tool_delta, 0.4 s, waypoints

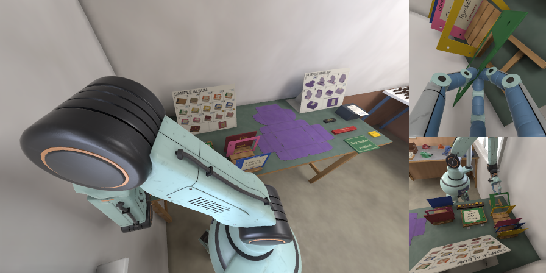R -263 593 280, -27 56 79, 16 83 -53, 0, tips 0 -9 146, 6 4 146, -6 4 146. Base. Head -43 50. Camera 730, 0 76 65, 100 0 0

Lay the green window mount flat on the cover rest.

R501518509501500497501t500512494i485491490m515491490 E501500
